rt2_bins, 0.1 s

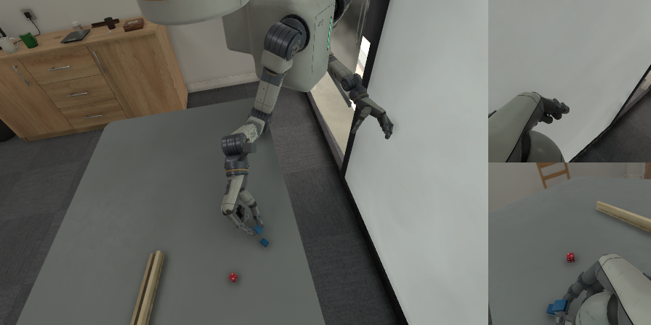R 213 -582 788, 74 -9 -66, -16 -99 -5, 3, tips 15 35 125, 16 61 126, 7 44 67, -10 41 60, -21 40 54. L 318 19 690, 20 -76 -62, -97 -25 -1, 96, tips 15 12 123, 21 -106 124, 4 -106 125, -13 -107 122, -28 -104 102. Camera 439 -810 1365, -48 49 -72, 79 59 -13

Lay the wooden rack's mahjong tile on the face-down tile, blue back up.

0 130 127 127 128 128 128 255 128 128 128 128 128 128 128 128 128 128 128 128 128 128 128 128 128 128 128 128 128 0 128 128 128 128 128 128 128 128 128 128 128 128 128 128 128
